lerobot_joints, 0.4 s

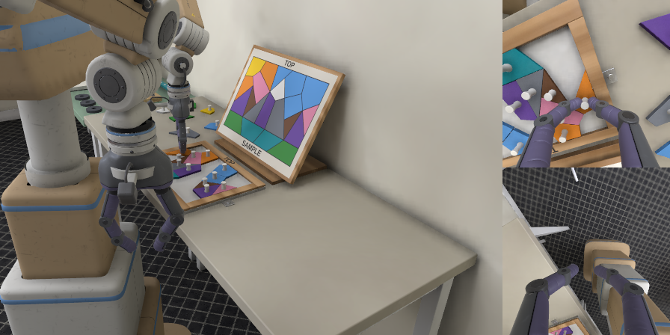R joints 97 60 -123 135 -67 -17 -19, 237 -342 155, 0 0 -100, -100 0 0, 23, tips 0 -20 146, 0 20 146. L joints 66 41 -114 113 -58 -32 77, 241 267 30, 0 0 -100, -18 98 0, 7, tips 0 10 146, 0 -13 146. Torso joints 644. Base. Camera 343 -848 528, 7 89 -45, 100 -7 2
{"right_j1.pos": 96.6, "right_j2.pos": 60.0, "right_j3.pos": -123.4, "right_j4.pos": 135.3, "right_j5.pos": -67.1, "right_j6.pos": -17.2, "right_j7.pos": -19.5, "right_grip.pos": 18, "right_thumb_x.pos": 0.0, "right_thumb_y.pos": -20.1, "right_thumb_z.pos": 146.4, "right_index_x.pos": 0.0, "right_index_y.pos": 19.7, "right_index_z.pos": 146.3, "left_j1.pos": 65.9, "left_j2.pos": 40.6, "left_j3.pos": -113.8, "left_j4.pos": 112.5, "left_j5.pos": -58.2, "left_j6.pos": -31.7, "left_j7.pos": 77.0, "left_grip.pos": 5, "left_thumb_x.pos": 0.0, "left_thumb_y.pos": 10.2, "left_thumb_z.pos": 145.7, "left_index_x.pos": 0.0, "left_index_y.pos": -13.3, "left_index_z.pos": 146.3, "t1.pos": 643.5, "forward.pos": 0.0, "left.pos": 0.0, "turn_left.pos": 0.0}

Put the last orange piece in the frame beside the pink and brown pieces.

{"right_j1.pos": 96.6, "right_j2.pos": 60.0, "right_j3.pos": -123.4, "right_j4.pos": 135.3, "right_j5.pos": -67.1, "right_j6.pos": -17.2, "right_j7.pos": -19.4, "right_grip.pos": 18, "right_thumb_x.pos": 0.0, "right_thumb_y.pos": -20.3, "right_thumb_z.pos": 146.4, "right_index_x.pos": 0.0, "right_index_y.pos": 19.8, "right_index_z.pos": 146.3, "left_j1.pos": 65.8, "left_j2.pos": 40.6, "left_j3.pos": -113.9, "left_j4.pos": 112.3, "left_j5.pos": -58.1, "left_j6.pos": -31.7, "left_j7.pos": 76.8, "left_grip.pos": 24, "left_thumb_x.pos": 0.0, "left_thumb_y.pos": 23.8, "left_thumb_z.pos": 145.8, "left_index_x.pos": 0.0, "left_index_y.pos": -24.2, "left_index_z.pos": 146.5, "t1.pos": 643.5, "forward.pos": 0.0, "left.pos": 0.0, "turn_left.pos": 0.0}
